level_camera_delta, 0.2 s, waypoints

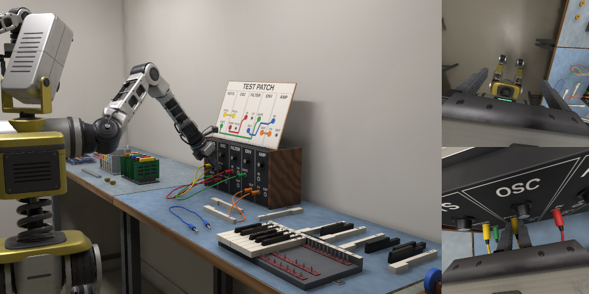R -19 387 1942, 51 78 36, 56 2 -83, 13. L -675 32 1682, 0 100 0, 92 0 39, 110. Base. Camera 495, 0 16 99, 100 0 0

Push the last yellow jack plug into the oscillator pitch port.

R500500499500501500515 L500500500 B500500500
